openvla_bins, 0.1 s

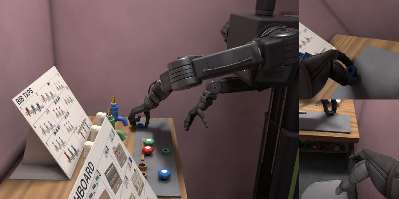R 216 128 1452, 6 97 -23, -89 16 43, 81, tips 13 -10 103, 18 89 104, 3 90 105, -11 90 102, -24 88 86. L -41 109 1351, -3 94 33, 94 13 -30, 39, tips 13 -13 105, 20 -65 105, 5 -65 105, -9 -34 55, -18 -33 50. Camera 570, 3 -94 -33

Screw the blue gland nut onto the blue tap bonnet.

128 128 128 128 128 128 255 128 128 128 128 128 128 128 128 128 128 128 128 128 128 128 128 128 128 128 128 128 101 128 126 128 128 130 128 128 130 128 128 128 128 128 128 128
